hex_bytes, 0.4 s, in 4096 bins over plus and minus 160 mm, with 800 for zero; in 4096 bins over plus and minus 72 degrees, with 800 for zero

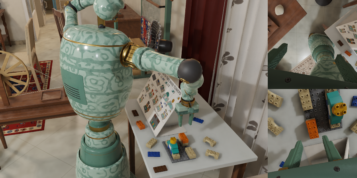R 261 798 1055, 0 100 -1, -97 -1 -23, 45. L -165 445 1596, -1 100 1, 76 1 -65, 110. Base. Camera 932, -1 49 87, 100 1 0

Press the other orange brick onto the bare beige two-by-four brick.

8008008008008008009638038058008008008000007348C57BF
